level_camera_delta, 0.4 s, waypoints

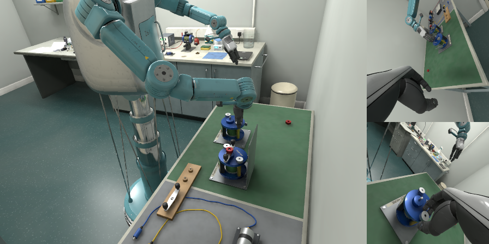R 179 555 842, 0 100 0, 21 0 98, 26, tips 15 26 125, 24 68 125, 6 67 125. L 238 446 1274, 33 94 8, -25 0 97, 11, tips 16 -28 124, 16 -65 125, 6 -43 74. Base. Camera 656, -5 53 84, 100 9 0

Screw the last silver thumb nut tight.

R500501500500505500477t501507500i500494500m500494500 L500500500t500500500i500501500m500500499
